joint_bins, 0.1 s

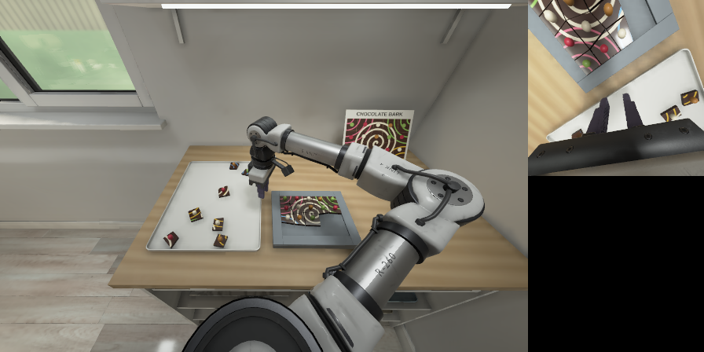R joints 69 104 -84 116 -75 90 -12, 664 -68 89, -1 0 -100, -87 50 1, 25. Torso joints 596. Base. Head -8 42. Camera 253 -12 534, 74 -10 -67, -14 -99 0

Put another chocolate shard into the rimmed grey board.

112 129 124 119 126 126 140 58 128 128 128 128 128 128
